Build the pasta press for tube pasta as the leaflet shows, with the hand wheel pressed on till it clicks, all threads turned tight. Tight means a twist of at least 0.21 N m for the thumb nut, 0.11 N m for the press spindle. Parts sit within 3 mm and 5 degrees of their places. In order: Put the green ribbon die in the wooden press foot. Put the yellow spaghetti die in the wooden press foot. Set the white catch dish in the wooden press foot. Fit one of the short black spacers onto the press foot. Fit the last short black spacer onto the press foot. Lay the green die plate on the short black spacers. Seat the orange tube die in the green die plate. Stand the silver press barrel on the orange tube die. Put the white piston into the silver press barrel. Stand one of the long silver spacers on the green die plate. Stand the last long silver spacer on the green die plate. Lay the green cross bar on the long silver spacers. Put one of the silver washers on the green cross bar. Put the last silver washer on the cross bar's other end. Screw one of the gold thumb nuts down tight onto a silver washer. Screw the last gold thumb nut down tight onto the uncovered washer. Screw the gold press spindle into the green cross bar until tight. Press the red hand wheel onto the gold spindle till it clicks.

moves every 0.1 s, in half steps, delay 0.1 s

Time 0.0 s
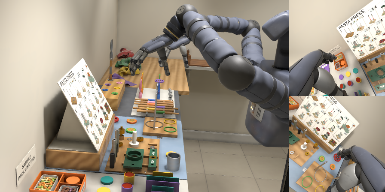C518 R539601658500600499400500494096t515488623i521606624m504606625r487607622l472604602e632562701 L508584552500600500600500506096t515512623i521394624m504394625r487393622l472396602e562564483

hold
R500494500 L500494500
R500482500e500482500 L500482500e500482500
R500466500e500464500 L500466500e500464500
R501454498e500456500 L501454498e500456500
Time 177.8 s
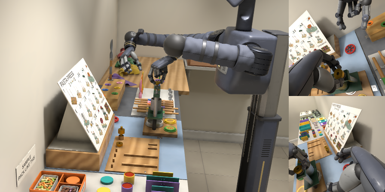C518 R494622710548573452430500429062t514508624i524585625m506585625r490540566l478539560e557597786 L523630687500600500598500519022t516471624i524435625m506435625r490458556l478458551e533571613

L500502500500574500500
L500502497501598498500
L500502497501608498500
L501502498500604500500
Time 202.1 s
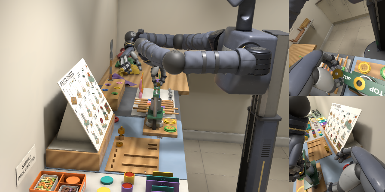C518 R494622710548573452430500429062t514508624i524585625m506585625r490540566l478539560e557597786 L523633686501600500426500432020t516470624i524436625m505434625r490457556l478458551e533586601

L498494503t499500500i499500500m500499500
L498492503t499501500i499498500m500498500
L498478503t499502500i500497500m500497500
L497466500t499503500i500497500m500496500e500474497
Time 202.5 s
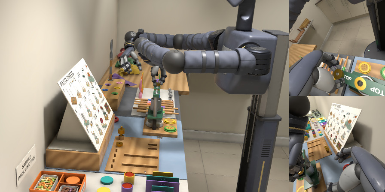C518 R494622710548573452430500429062t514508624i524585625m506585625r490540566l478539560e557597786 L523631686501600500426500433025t517473624i524433625m505432626r490457556l478458551e533585601

L493462487500496500500t499510500i500491500m500492500r500501502l500501501
L485468471500490500500t499509500i500493500m501494500r500502506l500501503
L475484453500480500500t499506500r500501505l500501503
L469504441500470500500r500501503l501502505
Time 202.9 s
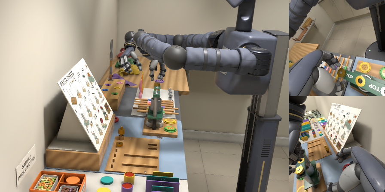C518 R494622710548573452430500429062t514508624i524585625m506585625r490540566l478539560e557597786 L520624682500600500430500429041t516481624i524426625m505425626r490459560l478459553e533581598

L466516436500464500500r500500502l500501503
L466524436500464500500r500500502l500500503
L466526439500464500500r500500502l501500502e520508435
L466528439500464500500r500500502l501500502e522504439
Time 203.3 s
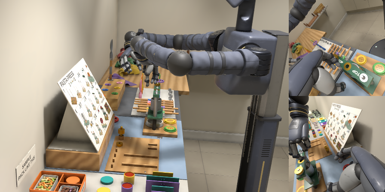C518 R494622710548573452430500429062t514508624i524585625m506585625r490540566l478539560e557597786 L513628668500600500451500413043t515482624i524425625m506424626r490459563l478460557e536582583

L468530440500462500500r500500502e526504437
Re500502500 L468532440500462500500l500500501
L468530440500464500500r500501501
L467532442499464502500r500501501
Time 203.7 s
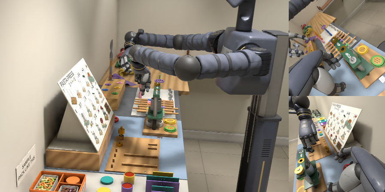C518 R493622710548573452430500429062t514508624i524585625m506585625r490540566l478539560e557597786 L505634655501600500478500402043t515482624i524425625m506424626r490459565l479461559e541583570

L469538441500464500500
L468534443500464500500
L468536443500464500500
L468536443499462502500
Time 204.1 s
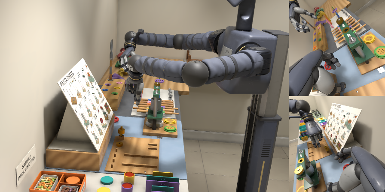C518 R494622710548573452430500429062t514508624i524585625m506585625r490540566l478539560e557597786 L498642642501600500506500400043t515482624i524425625m506424626r490460566l479461559e547586560

L469538441499462502500
L470538444500464500500
L471540445500464500500
L471542445500464500500
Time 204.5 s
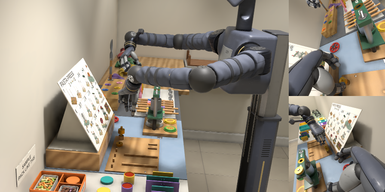C518 R494622710548573452430500429062t514508624i524585625m506585625r490540566l478539560e557597786 L491651629501600500534500406043t515482624i524425625m506424626r490460566l479461559e553589553

L470544447500464500500e514504485
L472546448499464502500
L474548455499466502500
L478552460500472500500
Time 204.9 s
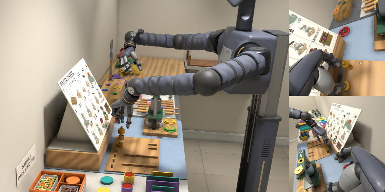C518 R494622710548573452430500429062t514508624i524585625m506585625r490540566l478539560e557597786 L485661618500600500558500419043t515482624i524425625m506424626r490460566l479461559e556590550

L485548471500484500500
L491538483
L496520495
hold
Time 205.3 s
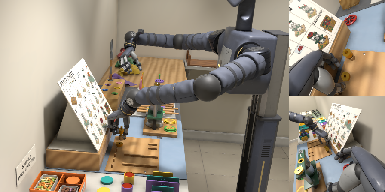C518 R493622710548573452430500429062t514508624i524585625m506585625r490540566l478539560e557597786 L482671612501600500566500425043t515482624i524425625m506424626r490460566l479461559e557595550

hold
hold
hold
L500512500499500502500
L499526502
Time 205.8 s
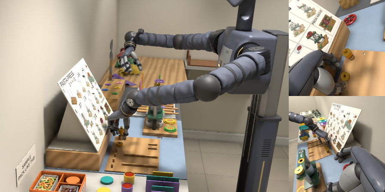C518 R494622710548573452430500429062t514508624i524585625m506585625r490540566l478539560e557597786 L482671612501600500566500425043t515482624i524425625m506424626r490460566l479461559e557595550

L499536502
L500540500e496516509
L500534500500500503500m500500499
L498524499
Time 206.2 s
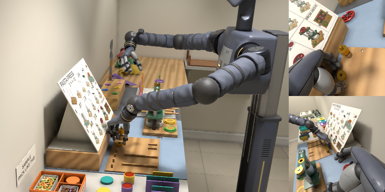C518 R494622710548573452430500429062t514508624i524585625m506585625r490540566l478539560e557597786 L482677613500600500566500425043t515482624i524425625m506425626r490460566l479461559e556599551

L498512499500500500500
Lm500499500
Ll500500501
hold
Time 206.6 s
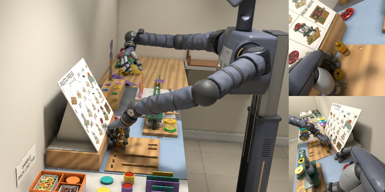C518 R494622710548573452430500429062t514508624i524585625m506585625r490540566l478539560e557597786 L482681612499600500566501425042t515482624i524425625m506425625r490460566l479461559e556600552

Lt500495500i500503500m500503500
Li500504500m500504500
Lt500495500i500504500m500504500
Lt500495500i500504500m500504500
Lt500496500i500504500m500504500
Lt500496500i500504500m500504500
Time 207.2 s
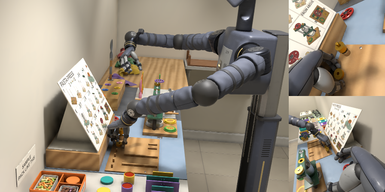C518 R494622710548573452430500429062t514508624i524585625m506585625r490540566l478539560e557597786 L482681612498600500566501425032t515476625i524430625m506430625r490460566l479461560e556600552

Lt500495500i500504500m500504500
Lt499495500i500504500m500504500
Lt500499499i499500500m500499500
Lt501492498i499503499m500503499r500500499l500500499
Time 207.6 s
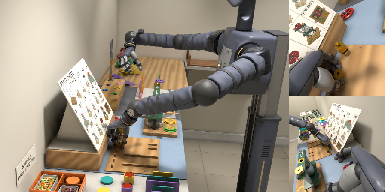C518 R494622710548573452430500429062t514508624i524585625m506585625r490540566l478539560e557597786 L482681612498600500566501425025t515473625i524434625m506434625r490460566l479461560e556600552

Lt502484495i499506498m500506497r500500497l500500497
Lt502480494i499510498m500509497l501500497
L500496500t501484495i499508498m500508497r500500497l501499497
L500478500t501488497i499507498m500506498r500500497l501499498
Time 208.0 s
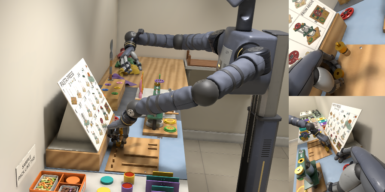C518 R494622710548573452430500429062t514508624i524585625m506585625r490540566l478539560e557597786 L482681613499600500566501425022t516471624i524434625m506434625r490460563l479461557e556600552

L502458501l500500498
L510434510500492500500r500500497l500500498
L522416524500482500500t501486496l500500498
L534410538500472497500t501484495i499508498m499507497r500499497l500499498e508452483
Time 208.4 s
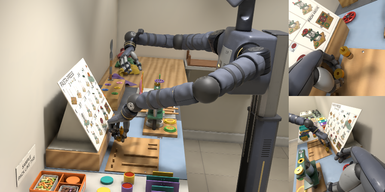C518 R493622710548573452430500429062t514508624i524585625m506585625r490540566l478539560e557597786 L483672613499600500568501427023t515471624i524434625m507434625r490460560l479460554e557595550

L542414547500464497500t501482495m499508497l500499498e511470486
L547418554500462500500t502482494i499509497m499509497e504478495
L549422555500462500500r500499499l500499499e492472504
L551426559500462500500
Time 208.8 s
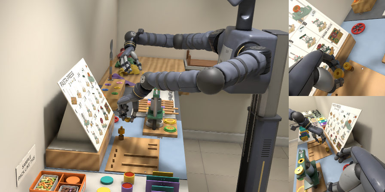C518 R494622710548573452430500429062t514508624i524585625m506585625r490540566l478539560e557596786 L490655622499600499582500442022t515471624i524434625m506434625r490459558l479459552e559587547

L554428561501460498500
L554428564501460498500r499499499
L557432564500462500500
L557434567500462500500
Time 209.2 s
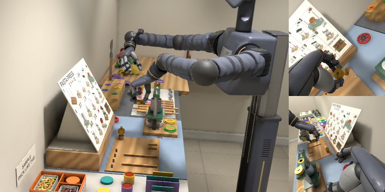C518 R493622710548573452430500429062t514508624i524585625m506585625r490540566l478539560e557597786 L503637636499600500596501472022t516471624i524434625m505434625r490458557l478458551e553581553

L559440568500462497500
L557454567500466497500e452450589
L552470560500472497500e462452586
L538496542500484497500
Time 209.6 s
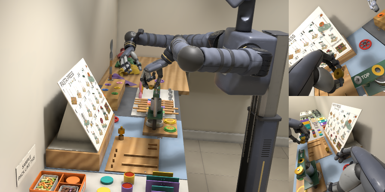C518 R493622710549573452430500429062t514508624i524585625m506585625r490540566l478539560e557597786 L515624651499600500600501500022t516471624i524434625m505434625r490458556l478458551e542572570

L521516521
L507514508t500486496i498508498m501507497r500499499
L500506500t500489497i498506499m501506498
hold
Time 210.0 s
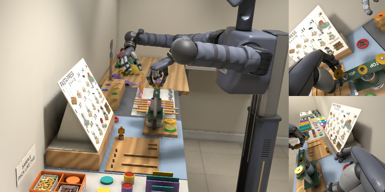C518 R494622710548573452430500429062t514508624i524585625m506585625r490540566l478539560e557597786 L521625657500600499600500507022t516471624i524434625m506434625r490458556l478458551e538571579

hold
L503500500
L504502498499500502500
L503510500
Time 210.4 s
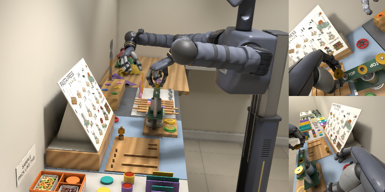C518 R494622710548573452430500429062t514508624i524585625m506585625r490540566l478539560e557597786 L521625657500600499600500507023t515471624i523434625m506434625r490457556l478458551e538571578

L502516501
L500518500
L500518500
L501518498
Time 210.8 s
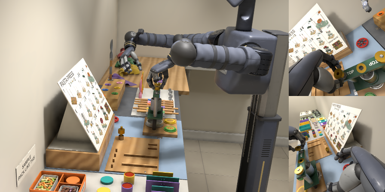C518 R494622710548573452430500429062t514508624i524585625m506585625r490540566l478539560e557597786 L521628657499600499600501507023t515471624i523434625m506434625r490457556l478458551e538573579

L501514498500506500500
L501508498500534500500
L501502498501566498500e529496436
L501502498501588498500t501486496i499508497
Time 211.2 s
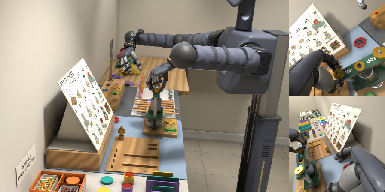C518 R493622710548573452430500429062t514508624i524585625m506585625r490540566l478539560e557597786 L521631657499600499600501496023t515471624i523434625m506434625r490457556l478458551e539574576

L501502498500596500500t501484495i499509497m500508497
L501502498500592500500t501482495m499509497e539492439
L501502498501586498500
L500502497501580498500i499509498e521490473
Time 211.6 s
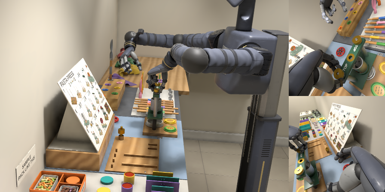C518 R493622710548573452430500429062t514508624i524585625m506585625r490540566l478539560e557597786 L521631657499600499575500434022t516471624i523434625m506434625r490457556l478458551e547573561

L500502497503576500500
L498502499502574501500
L498502499500574500500e491520508
L498502499498574499500
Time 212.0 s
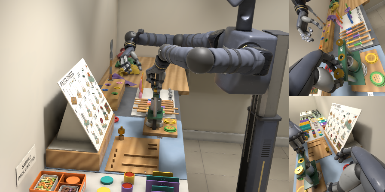C518 R494622710548573452430500429062t514508624i524585625m506585625r490540566l478539560e557597786 L521631656498600500526501403022t516471624i524434625m505435625r490457556l478458551e550574557

L498502499500576497500
L498502499501586498500
L497502500500598500500e461528564
L499502502498602499500
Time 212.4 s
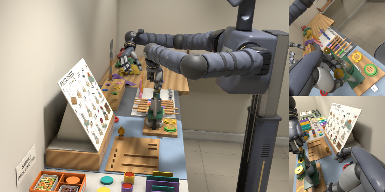C518 R494622710548573452430500429062t514508624i524585625m506585625r490540566l478539560e557597786 L521631656499600501467501405022t516471624i524434625m505435625r490457556l478458551e545581563

L499502502498600499500
L499502502498594499500t499483495i499510497e468504584
L500502500500580500500
L500502500500548500500
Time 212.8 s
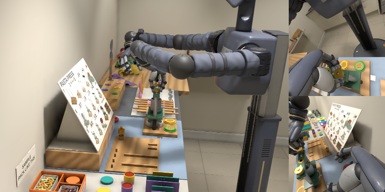C518 R494622710548573452430500429062t514508624i524585625m506585625r490540566l478539560e557597786 L521631657500600502412501452022t516471624i524434625m505435625r490457556l478458551e537584581

hold
L500502500497504500500
hold
hold
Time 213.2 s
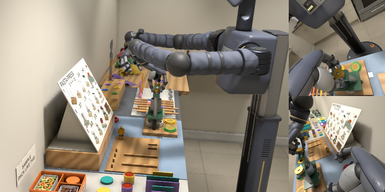C518 R494622710548573452430500429062t514508624i524585625m506585625r490540566l478539560e557597786 L521631657500600502404501472022t516471624i524434625m505435625r490457556l478458551e535584586

L506502502t499487496i499507498m501506498
L512504504497500500500t500495499i500502499m500502499
L516504505t501500500i500499500m500499500
L521504509t501500500i500496501m499496501
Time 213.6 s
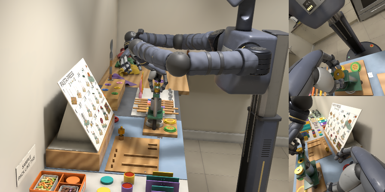C518 R493622710548573452430500429062t514508624i524585625m506585625r490540566l478539560e557597786 L521631657500600501404500472023t515474624i524436624m506436624r490457556l478458551e535584586

L525502517t500499500i500494501m500495501e498494506
L525500524t500497499i500494500m500495500
L526500525t498501498i500488500m500488500r500502504l500501502
L527502521i500491500m500490500r500501504l501502505
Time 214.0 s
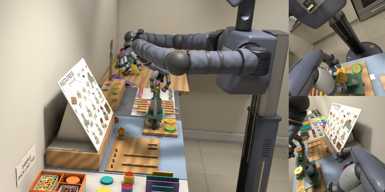C518 R493622710549573452430500429062t514508624i524585625m506585625r490540566l478539560e557597786 L524632660500600500404500472042t516488626i524430625m505431625r490457556l478458551e535583587

L530500510m501493500r500502507l500501504
L528498499t502491499i500498500r500501505
L524498488t505490500r500500503l500500502
L519500479t508490500r500500502
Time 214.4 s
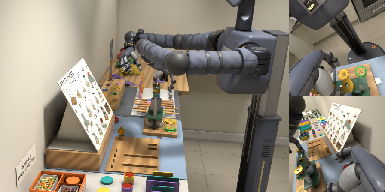C518 R493622710548573452430500429062t514508624i524585625m506585625r490540566l478539560e557597786 L529632663500600501404500473055t509491623i524421625m506421625r490460563l478460556e535584588

L511500473t510493500r500500502l500500502
L502502468t512497501r500500502
L489502471t511503502l500500501
L480502477t509508502r500500501l501500501
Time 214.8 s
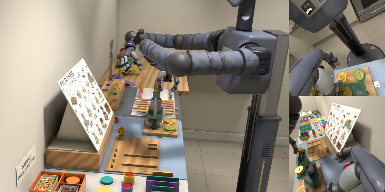C518 R494622710548573452430500429062t514508624i524585625m506585625r490540566l478539560e557597786 L532631659500600501404500474039t513475622i524421625m506421625r490460565l478460558e536584584

L473504487t505512502
L471504498t500514502
L477502510t495514501l500501501
L483500519t493511500e494490521
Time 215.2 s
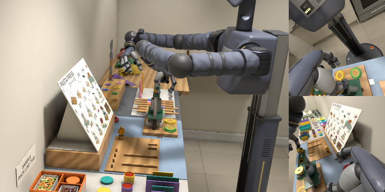C518 R494622710548573452430500429062t514508624i524585625m506585625r490540566l478539560e557597786 L528632656500600501404500473045t525481624i524421625m506421625r490460566l479460559e536585583

L492498524t492506500e493494525
L501498526t490502500e495496519
L511500521t492497500e496496515
L518500516t494494500e498502509
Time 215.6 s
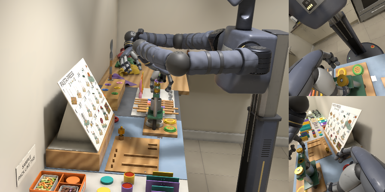C518 R493622710548573452430500429062t514508624i524585625m506585625r490540566l478539560e557596786 L526632660500600501404500473059t518495624i524421625m506421625r490460566l478461559e535583587

L522498507t497491500
L524500498t500490500
L523498490t503489500
L519498482t507489500
